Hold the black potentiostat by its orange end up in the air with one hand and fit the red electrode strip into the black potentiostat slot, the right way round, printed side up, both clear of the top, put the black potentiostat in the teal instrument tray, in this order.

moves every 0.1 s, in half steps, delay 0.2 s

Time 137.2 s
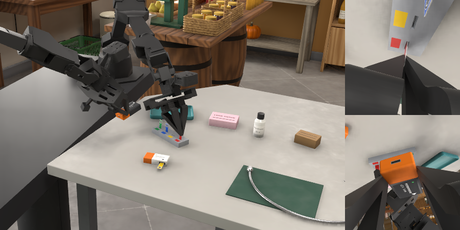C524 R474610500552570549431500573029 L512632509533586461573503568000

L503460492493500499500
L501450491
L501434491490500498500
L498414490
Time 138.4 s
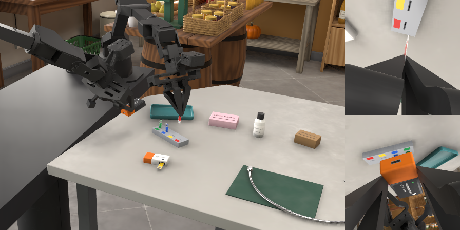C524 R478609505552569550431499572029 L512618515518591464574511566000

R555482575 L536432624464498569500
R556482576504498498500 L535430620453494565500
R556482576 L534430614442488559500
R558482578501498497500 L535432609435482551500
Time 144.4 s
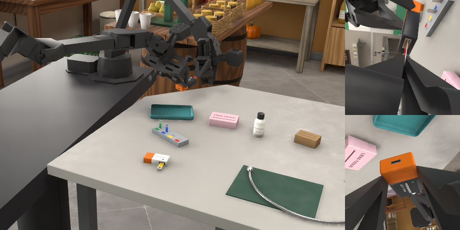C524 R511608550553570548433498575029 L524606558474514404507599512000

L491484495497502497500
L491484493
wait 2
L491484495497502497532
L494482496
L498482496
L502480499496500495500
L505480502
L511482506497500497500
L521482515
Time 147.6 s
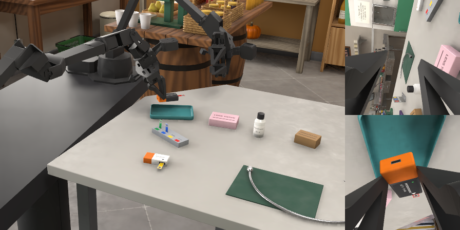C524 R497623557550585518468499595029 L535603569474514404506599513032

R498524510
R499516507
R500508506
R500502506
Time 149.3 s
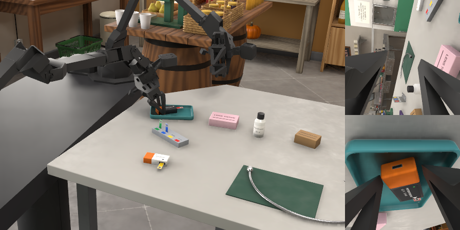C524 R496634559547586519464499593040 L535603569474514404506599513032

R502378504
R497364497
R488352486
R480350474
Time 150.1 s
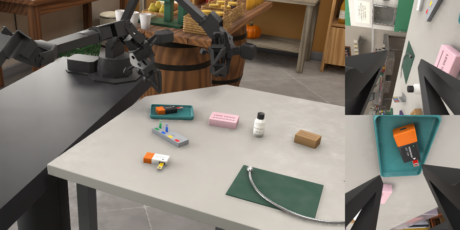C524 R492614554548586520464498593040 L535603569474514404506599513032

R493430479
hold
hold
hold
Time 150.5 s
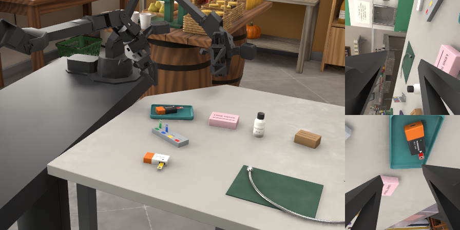C524 R490608549548586520464498593040 L535603569474514404506599513032

hold
hold
hold
hold
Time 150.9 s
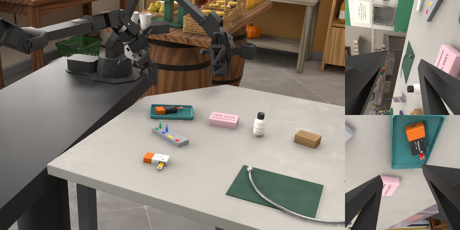C524 R490608549548586520464498593040 L535603569474514404506599513032

hold
hold
hold
hold
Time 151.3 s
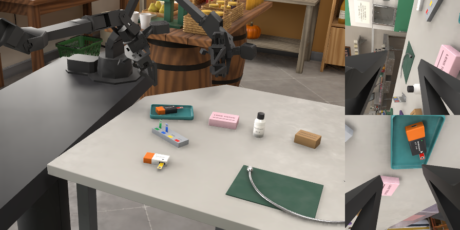C524 R490608549548586520464498593040 L535603569474514404506599513032

done
